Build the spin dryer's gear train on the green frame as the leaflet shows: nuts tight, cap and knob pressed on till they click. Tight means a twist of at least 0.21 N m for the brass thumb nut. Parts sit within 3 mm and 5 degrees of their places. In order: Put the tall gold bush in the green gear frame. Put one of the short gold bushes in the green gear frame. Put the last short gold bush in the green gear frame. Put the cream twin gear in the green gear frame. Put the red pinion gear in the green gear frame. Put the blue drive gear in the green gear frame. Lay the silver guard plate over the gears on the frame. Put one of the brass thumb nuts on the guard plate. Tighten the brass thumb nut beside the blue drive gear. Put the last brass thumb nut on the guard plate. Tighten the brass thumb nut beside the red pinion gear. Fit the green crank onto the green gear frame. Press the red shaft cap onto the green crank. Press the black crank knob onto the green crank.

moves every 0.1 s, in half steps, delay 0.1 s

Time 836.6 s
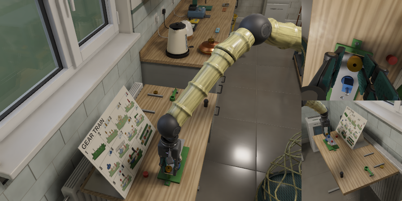C537 R507709422500600500405500532037e591588483

R483498514e489514515
R476500485
R479502462
R479500451
R481500451
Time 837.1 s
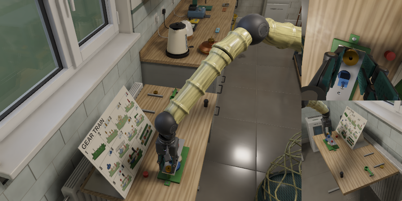C537 R504708419501600500405501532037e589596481

R499500467
R517500486
R526500515
R521498538
R519498549e500462539
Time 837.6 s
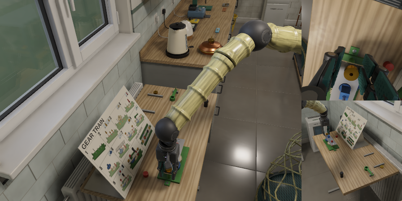C537 R506709417500600500405500532038e591592480

R520498547
R514498528
hold
hold
hold
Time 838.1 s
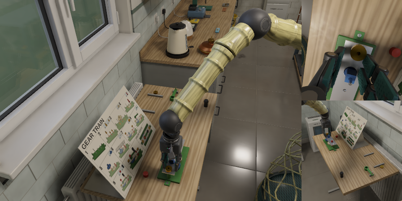C537 R508709424500600500405500532037e591588485

R491500504
R479500505
R476500485
R479500462
R479500449
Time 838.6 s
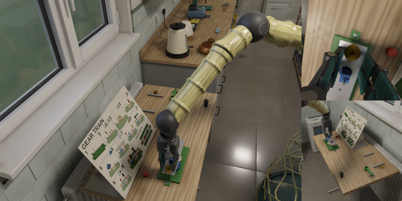C537 R505708422501600500405501532038e589594482

R483500452
R499500467
R517500486
R526500515e506468517
R521498538
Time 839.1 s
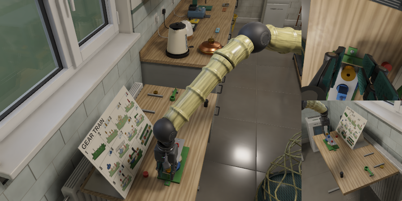C537 R505709414500600500405500532037e590595479

R521498549
R518498547
R501498533
R482498512
R476500485
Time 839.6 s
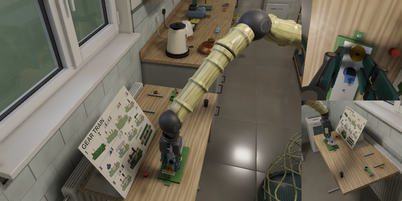C537 R507708425500600500405500532036e590590485

R479502462
R479500451
R482500453
R499500467e502514483
R517500486e505488497
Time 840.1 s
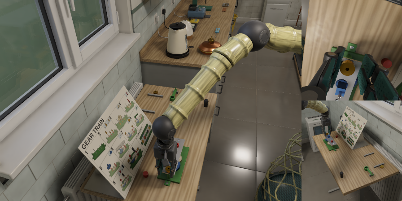C537 R502708415501600500405501532037e590598478

R526500515e509466512
R521498538e504460528
R521498549
R518498547
R501498533
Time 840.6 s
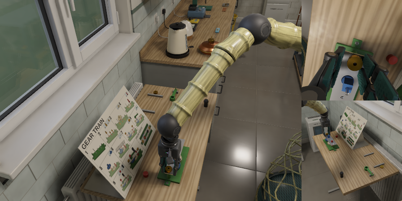C537 R507709422499600500405500532037e591589484

R482498512
R476500485
R479502462
R479500451
R483500452
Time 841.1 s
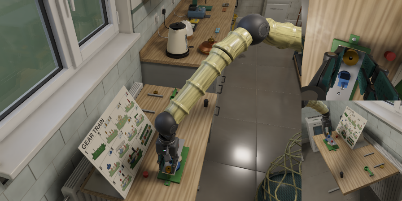C537 R504708419501600500405501532037e589596480

R499500467
R517500486
R526498515e506468517
R521498538
R521498549
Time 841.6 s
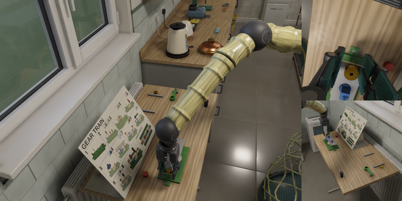C537 R506709416500600500405500532037e590593481

R518498547
R501498533
R483498514
R477500487
R479502462
